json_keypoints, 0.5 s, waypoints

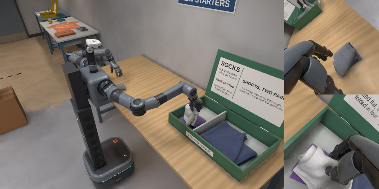R 555 -573 147, -16 1 -99, 99 2 -16, 6, tips 19 41 121, 25 63 125, 6 64 125, -13 57 122. L 346 328 129, 0 0 -100, -20 98 0, 96, tips 17 13 122, 29 -105 124, 6 -107 125, -18 -107 121. Base. Camera -310 -1376 1076, 40 72 -56, 85 -52 -6
{"right": {"points": [573.7, -574.2, 266.0, 541.8, -573.8, 149.5, 567.8, -573.1, 145.4], "thumb": [18.5, 40.6, 121.0], "index": [25.0, 63.1, 124.9], "middle": [5.6, 63.7, 125.5], "ring": [-13.5, 57.1, 121.6]}, "left": {"points": [345.5, 328.6, 248.6, 334.5, 385.3, 128.4, 357.2, 271.5, 128.7], "thumb": [16.7, 12.8, 121.9], "index": [28.9, -104.7, 123.9], "middle": [5.6, -106.9, 124.9], "ring": [-18.0, -107.1, 121.1]}, "base": [0.0, 0.0, 0.000]}

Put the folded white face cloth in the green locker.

{"right": {"points": [588.4, -575.9, 235.3, 549.1, -575.4, 121.5, 568.4, -574.9, 116.6], "thumb": [22.6, 72.7, 102.9], "index": [23.0, 37.4, 113.9], "middle": [5.6, 49.2, 119.1], "ring": [-13.5, 55.9, 120.8]}, "left": {"points": [345.7, 328.9, 248.4, 334.7, 385.4, 128.3, 357.4, 271.8, 128.6], "thumb": [16.6, 12.9, 122.1], "index": [29.0, -105.9, 123.8], "middle": [5.6, -106.5, 124.8], "ring": [-17.8, -107.1, 121.2]}, "base": [0.0, -0.1, 0.000]}
